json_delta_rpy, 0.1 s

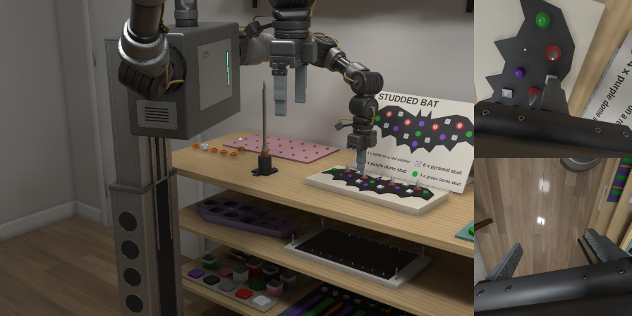R 477 -416 450, 0 0 -100, 0 100 0, 110. L 452 457 54, 0 -1 -100, 38 92 -1, 0. Base. Camera 804 -1465 679, -37 88 -29, 92 38 -2

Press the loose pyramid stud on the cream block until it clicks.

{"left": {"position": {"x": 0.0, "y": 0.0, "z": -1.6}}}
